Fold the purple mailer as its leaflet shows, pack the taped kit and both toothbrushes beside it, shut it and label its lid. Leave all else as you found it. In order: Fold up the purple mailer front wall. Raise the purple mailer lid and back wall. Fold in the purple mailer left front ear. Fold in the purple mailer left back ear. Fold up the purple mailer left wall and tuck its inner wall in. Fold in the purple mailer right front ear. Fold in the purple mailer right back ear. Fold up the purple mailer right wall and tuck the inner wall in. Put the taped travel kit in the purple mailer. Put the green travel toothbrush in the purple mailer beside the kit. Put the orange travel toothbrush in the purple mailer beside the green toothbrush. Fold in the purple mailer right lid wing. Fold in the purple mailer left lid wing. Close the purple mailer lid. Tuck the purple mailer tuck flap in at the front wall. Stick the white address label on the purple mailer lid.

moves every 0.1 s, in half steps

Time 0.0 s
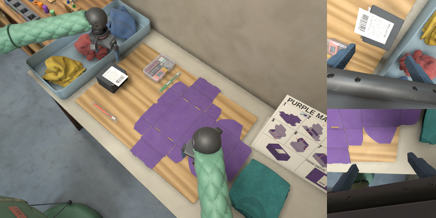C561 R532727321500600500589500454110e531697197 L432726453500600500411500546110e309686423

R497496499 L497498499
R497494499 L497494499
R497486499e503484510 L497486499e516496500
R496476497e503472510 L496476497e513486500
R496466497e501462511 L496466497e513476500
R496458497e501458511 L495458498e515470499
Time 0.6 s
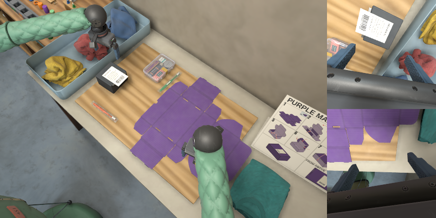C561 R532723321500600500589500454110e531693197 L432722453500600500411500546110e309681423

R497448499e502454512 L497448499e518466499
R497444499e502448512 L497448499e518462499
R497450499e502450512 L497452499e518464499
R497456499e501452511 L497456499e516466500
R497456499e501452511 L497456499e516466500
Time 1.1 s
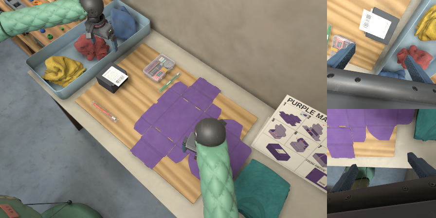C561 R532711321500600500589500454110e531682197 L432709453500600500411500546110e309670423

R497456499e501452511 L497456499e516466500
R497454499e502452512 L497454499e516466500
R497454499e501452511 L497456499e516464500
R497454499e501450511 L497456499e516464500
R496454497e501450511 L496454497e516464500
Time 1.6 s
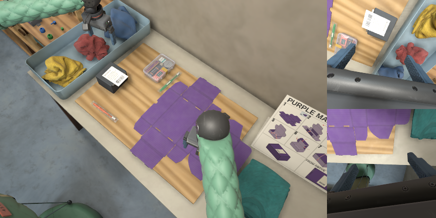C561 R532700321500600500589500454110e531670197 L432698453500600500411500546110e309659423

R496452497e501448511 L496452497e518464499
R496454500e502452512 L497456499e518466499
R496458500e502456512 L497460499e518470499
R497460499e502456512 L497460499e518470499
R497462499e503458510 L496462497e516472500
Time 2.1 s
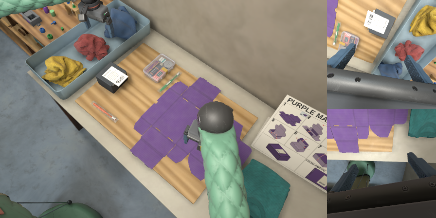C561 R532689321500600500589500454110e531660197 L432687453500600500411500546110e309648423

R497456499e502454512 L496458497e516468500
R496456497e501452511 L497456499e518466499
R496458497e501454511 L497458499e518468499
R496460497e502454512 L497460499e518470499
R497456499e502452512 L497458499e518468499
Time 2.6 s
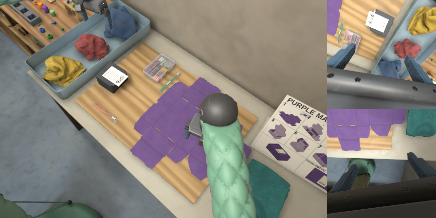C561 R532679321500600500589500454110e531649197 L432677453500600500411500546110e309638423

R497456499e502452512 L497458499e518468499
R496460500e502454512 L495462498e516470500
R496468500e503456510 L495468498e516472500
R496478497e503466510 L496478497e517482502
L497490499
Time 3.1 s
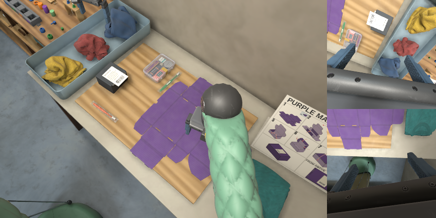C561 R532670321500600500589500454110e531640197 L432669453500600500411500546110e308628423

hold
hold
hold
hold
R495494498
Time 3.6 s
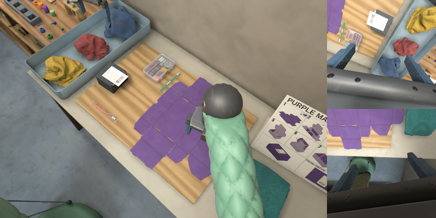C561 R532670321500600500589500454110e531640197 L432669453500600500411500546110e308628423

B503501494
B509502485
B515504475
B520505466
B525505458
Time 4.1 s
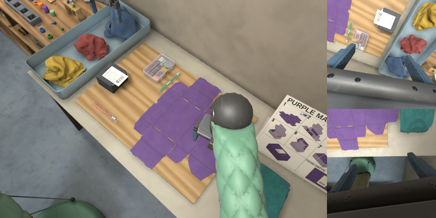C561 R537670314500600500586500448110e528640190 L447669452500600500415500552110e323629431

B529506453
B530506450
B529506450
B528506452
B525505458
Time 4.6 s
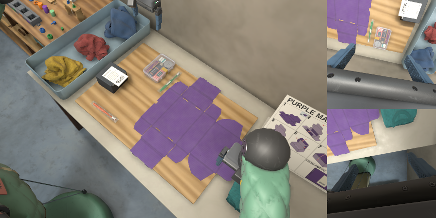C561 R551671292500600500575500434110e519640172 L487669444500600500425500566110e360628446

B521504465
B516503474
B509502485
hold
hold
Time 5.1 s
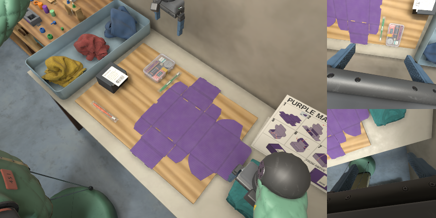C561 R556671282500600500569500428110e514640164 L504669439499600500431500572110e377628451

hold
hold
hold
hold
hold
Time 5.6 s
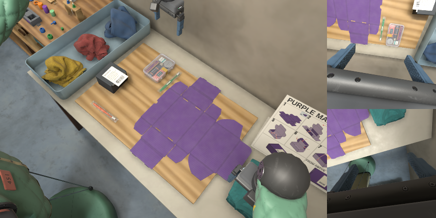C561 R556670282500600500569500428110e515640165 L504669439500600500431500572110e378628451

hold
hold
R481484533506506503500 L493512495500518500500
R467474573513516507500 L493530490502538499493
R456470612520530516500e531444565 L492546489501556497500
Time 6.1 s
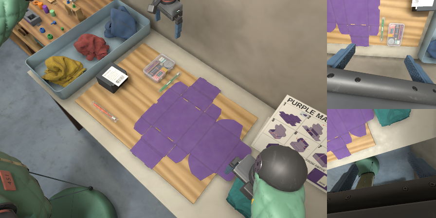C561 R553668289497600505565505425110e517636168 L503672438500600501441499581110e377630451

R449472637525540530500e533442573 L491554487501568497488
R442470641528548539500e531450574 L490556482503572496500
R438466634527554547500e527464567 L491556480504572498496
R439462622523556551500e524472562 L490554478504574498500
R444460607518556554500e521480557 L490552481503572496495
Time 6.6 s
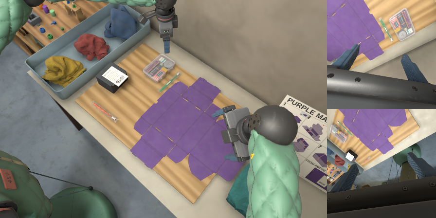C561 R539661324472590532520539410110e523625184 L502687433503600502502498600094e375639454

R448458601513556559500e521484555 L490556481501574497500
R453458594510554561500e519490549 L489556483502572499496
R460460585505550561500e518492547 L490556482504572498500
R468460579502550563500e518496545 L490556482503574496496
R476460574498548563500e517498543 L490556482501572497500
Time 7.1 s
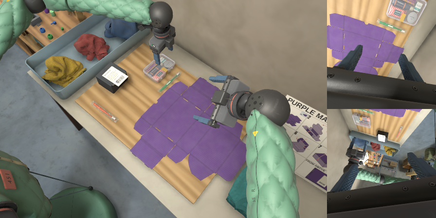C561 R528651349451566557455537419110e527622193 L500703429506600501564495577081e372648456

R482460571497546565500e516500542 L489556483501574497495
R488462566494544565500e515502540 L490556481504572498500
R493466563490544567500e515502540 L490556481504574498496
R500470559489542567500e515502540 L490556481501574497500
R509474554489540567500e514504538 L490558482501574497495
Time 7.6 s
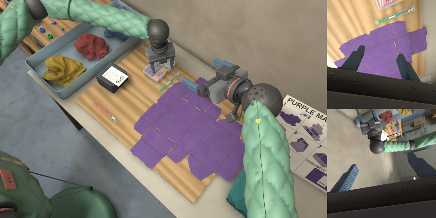C561 R526642366446538575417490445110e529621201 L498719424507600498598493519072e371657457

R516480551489538567500e514508538 L490556482503572496500
R519484549487536568500e514508538 L490556482503574496493
R521488548486534567500e514508538 L490552482504572498500
R522490545484534568500e513506536 L490554482504570498500
R526498543483534570500e514508538 L491548484501562497500
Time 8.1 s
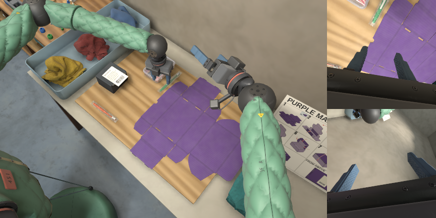C561 R533639380456517588429433478110e531621206 L496735419507600496588492454060e371666457

R531506540485532569500e513510536 L492534489501546497500
R536514537484532568500 L494518494502526499500
R541522534482534569500 L496504497
R545534533481534565500
R550550530481536565500
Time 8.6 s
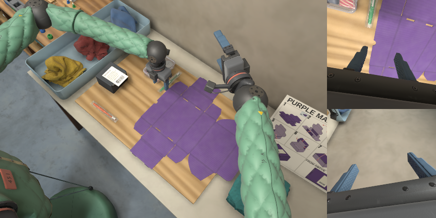C561 R544645390477510597482402506110e533622212 L495740418507600495576491436060e371668457

R552564529480538563500
R549572524479538559500
R529546512485524535500
R508514502493510513500
R497496499
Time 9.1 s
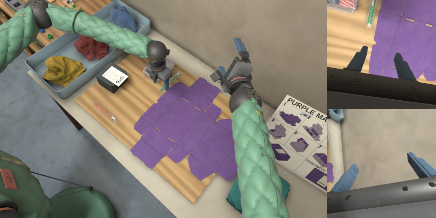C561 R554659394496518598525405518110e534622217 L496740418507600495576491436060e371668457

hold
hold
hold
R496494500
R494492501 L496496500
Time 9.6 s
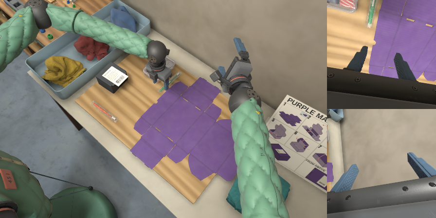C561 R554659394496518598525405518110e534622217 L495740418507600495576491436060e371668457

hold
hold
L497496499
hold
R507514501498508513500
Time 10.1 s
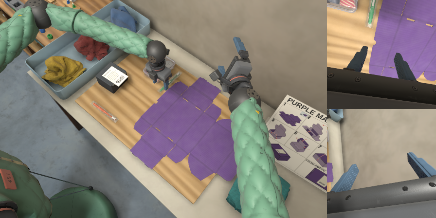C561 R554658394496518598526405518110e534622217 L495740418507600495576491436060e371668457

R528550505490524537500
R542582507483536557500
R546596505481542562500
R539594497482544560500
R535598490483548561500e515542537
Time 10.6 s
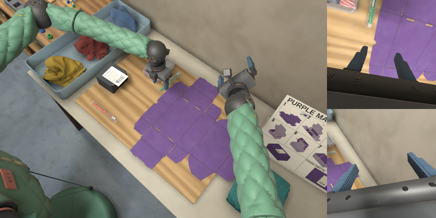C561 R566681395517535592575434512110e536626222 L495740418507600495576491436060e371668457

R532596487485550560500e516550534
R527596483486548558500e515548535
R520596482487548559500e513544541
R512594480488550559500e511540542
R499588478488550559500e509534538
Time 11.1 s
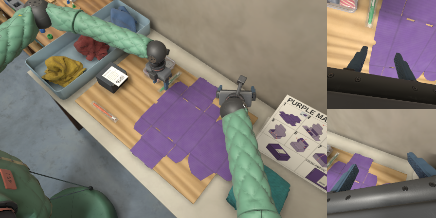C561 R572708390529558576596484476110e539639226 L495740418507600495576491436060e371668457

R488582477489550560500e508528539
R477574478492546561500e507524537
R470570478493546563500
R464564476492546561500
R459568474488548561500
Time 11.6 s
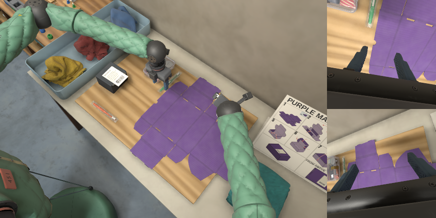C561 R565728384519578559571531437110e540645230 L495740418507600495576491436060e371668457

R454564475487548559500e505526534
R451558476486548558500e504522532
R444548480484548559500e504526532
R439530488484546559500e504526537
R435514497486546562500e504530537
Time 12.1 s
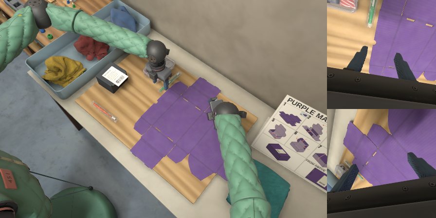C561 R552741379495589544514545412110e541650235 L495739418507600495576491436060e371668457

R426504506485544565500e503532535
R422502511486540567500e503540535
R421496513486540567500e501540531
R425496513487540564500e501544522
R423498514488542566500e501550518
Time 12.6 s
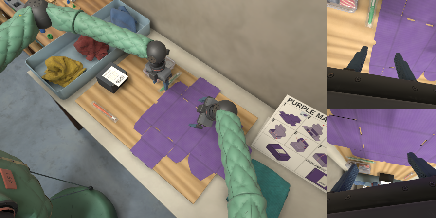C561 R532742383459581543457524413110e542657238 L495740418507600495576491436060e371668457

R431496512489538560500
R441496509489532551500
R461494508493522533500
R480494504498510517500
hold
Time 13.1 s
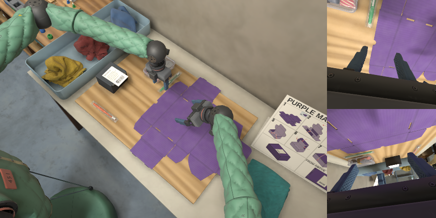C561 R522742385444567548435500424110e541664238 L495739418507600495576491436060e371668457

R497498499
hold
hold
Re499534510
Re497554506
Re494566501
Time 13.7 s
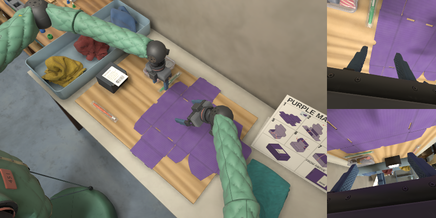C561 R522742385443567548435500424110e541670236 L495740418507600495576491436060e371668457

Re493562504
Re492562507
Re491562509
Re490560507
Re489560508
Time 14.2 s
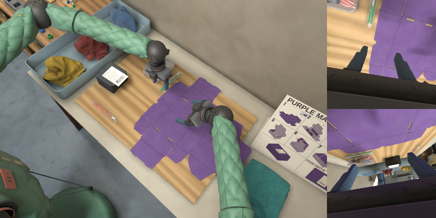C561 R522742385444567548435500424110e539683233 L495740418507600495576491436060e371668457

Re487562509
Re486562512
Re485562515
Re483562516
Re482564517
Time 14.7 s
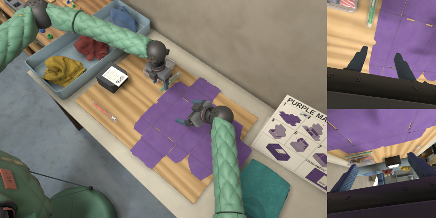C561 R522742385444567548435500424110e535698232 L495740418507600495576491436060e371668457

Re479566520
Re479562520
Re477560521
Re475564525
Re473564526
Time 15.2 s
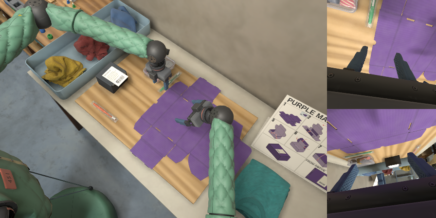C561 R522742385443567548435500424110e530713233 L495739418507600495576491436060e371668457

Re472564529
Re479546525
hold
hold
hold
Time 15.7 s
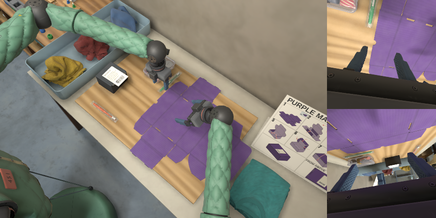C561 R522742385444567548435500424110e526721235 L495740418507600495576491436060e371668457

R497534499 L499526498
R500572500 L503558496500502500500e521534489
R500596500498502501500 L504582495e522548486
R500596500 L505588497e521556484
R495584503 L503586496499500498500e523554483
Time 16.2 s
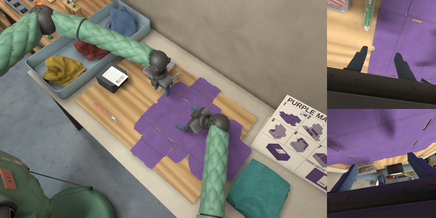C561 R523761385443567548435499424110e522728235 L497755417506600495576492435060e373676455

R491560505 L503572496e521546484
R489542506 L501554497e519538485
R488534507 L500542496500502500500e517534486
R490524507 L501530497e520524487
R491528505 L500528500500500500500
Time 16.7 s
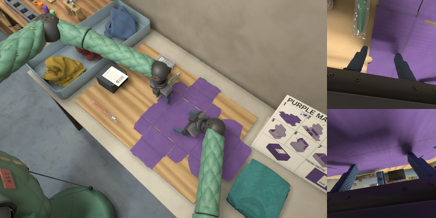C561 R521770386443566549435500424110e520732237 L497770416507600494575491434060e376683453

R492530502 L501516502
L500510500
L504508498
L508510493
L513510491
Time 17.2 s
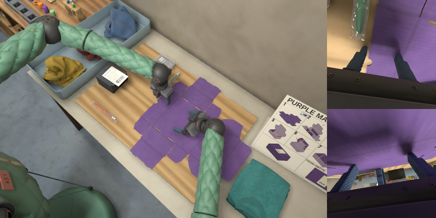C561 R520770387443565550435500424110e519733238 L498772416505600495575493435061e377684452

L517508486
L516508487
hold
hold
L507502492
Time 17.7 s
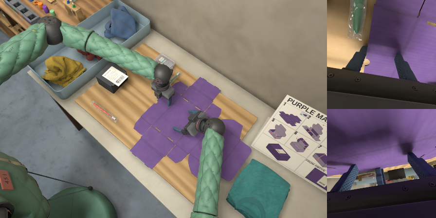C561 R520770387443565550435500424110e519733238 L499772415504600496576494435062e380684451

L507496492
L507494492
L507490492
L505486493
R493530495 L505478493
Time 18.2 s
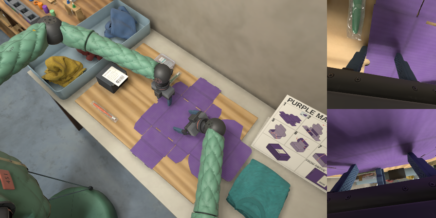C561 R521770387443565550434500424110e519733238 L499771415505600495576493435062e379684451

L507474492
L507474492
L507482492
hold
hold
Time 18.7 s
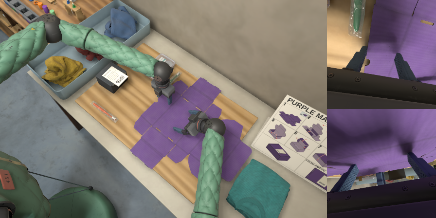C561 R521770387443565550434500424110e519733238 L499768415506600495575492435062e378683452

L507488492
L509480491
L509474488
L513470486
L517464482494500494500e512492496
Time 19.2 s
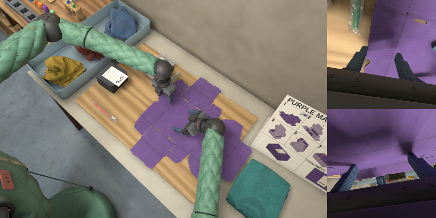C561 R521770387443565550434500424110e519733238 L501763414506600495575492435062e379681452

L522460477493500490500
L529460470491500487500
L535464468487500484491
L539470463483502482500
L541482462482502480485
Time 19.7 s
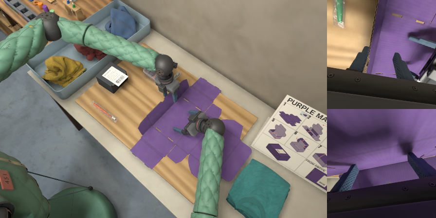C561 R520770387443565550434500424110e519733238 L508753408516598486574478436045e380680452

L543496458482500480500
L543512458485500481487e513538486
L536530465489500488500
L527538474
L516546483
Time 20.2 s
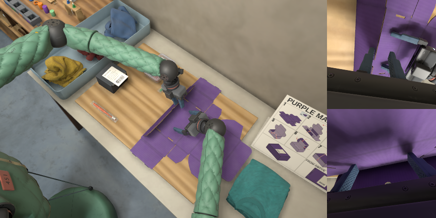C561 R521770387443565550434500425110e519733238 L518757399526594478571466439031e384686448

L508542489
L503524494
L499512498
hold
L498506501501500502500
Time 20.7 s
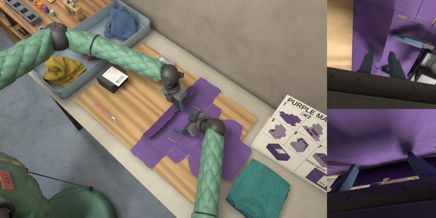C561 R521770387443565550434500424110e519733238 L518761398526594477571466439031e385689447

L492498511507500508500
L486492525512500514493
L482490542517500518500
L479492554520500524500e527462492
L479502554520500524500e535464488
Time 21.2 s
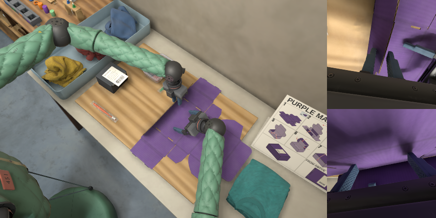C561 R521770387443565550434500424110e519733238 L515760408510599490575486435024e389683446

L481510544519500522500e531478486
L484520529515500515500
L489524513509500509500
L494516506505500504500
hold
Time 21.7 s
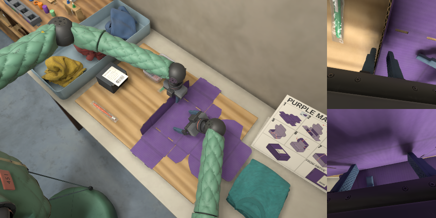C561 R521770387443565550434500424110e519733238 L512765413500600499576499435024e393680444

hold
L497498499500500500476
hold
hold
hold
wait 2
